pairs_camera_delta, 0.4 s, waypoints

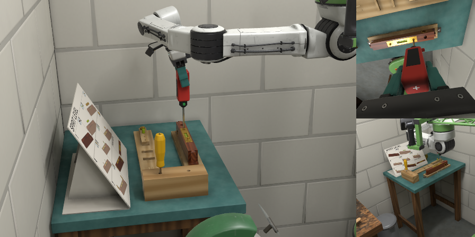R 19 -132 1766, 25 89 38, -16 -35 92, 46. Base. Camera 1549, -3 -94 -35

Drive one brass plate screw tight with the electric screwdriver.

position x=+0 y=+3 z=+1 rotation rx=-0.1 ry=+0.1 rz=-0.3 grip=-16 | base forward=+0 left=+0 turn_left=+0.0
